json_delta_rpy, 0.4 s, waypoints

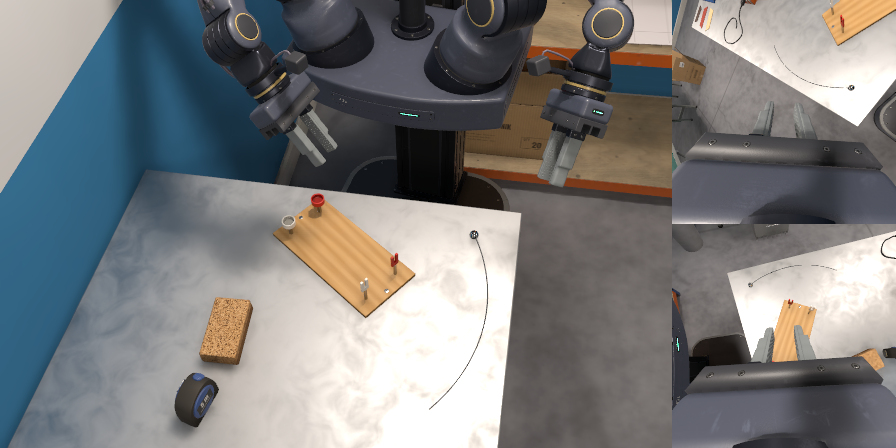R 445 7 1023, 15 63 -76, 99 -11 11, 28. L 389 358 1021, 68 -11 -73, -66 -52 -54, 28. Camera 1149 402 1879, -53 -30 -79, -37 92 -10

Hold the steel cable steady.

{"right": {"position": {"x": -13.2, "y": 57.9, "z": -16.8}, "rotation": {"roll": -13.1, "pitch": -16.2, "yaw": 21.8}}, "left": {"position": {"x": 50.2, "y": -11.9, "z": -17.4}, "rotation": {"roll": 17.6, "pitch": 5.9, "yaw": -19.8}}}
